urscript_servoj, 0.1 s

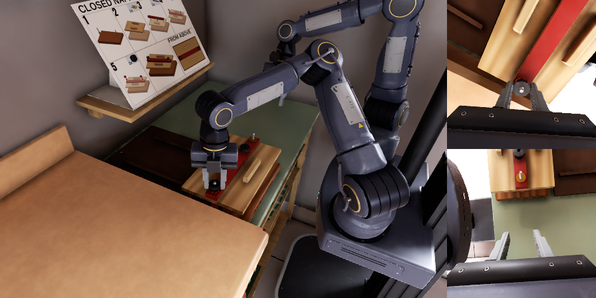R joints -66 26 -68 103 26 68 -98, 412 -104 186, 1 34 -94, 100 -2 1, 44. L joints -48 66 -106 101 -127 -82 55, 429 300 130, 0 0 -100, -91 -41 0, 31. Torso joints 438. Base. Camera 161 797 680, 35 -71 -61, -89 -45 1
servoj([-1.1577, 0.4604, -1.1788, 1.7975, 0.4565, 1.1816, -1.7132]) # right
rq_move(153) # right
servoj([-0.8320, 1.1546, -1.8470, 1.7655, -2.2144, -1.4319, 0.9604]) # left
rq_move(183) # left
set_torso([0.438])
set_base([0.000, 0.000, 0.0000])

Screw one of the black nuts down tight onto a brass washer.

servoj([-0.8472, 1.0979, -1.8017, 1.7644, -2.2677, -1.3843, 0.7116]) # left
rq_move(194) # left
set_base([0.000, 0.000, -0.0001])
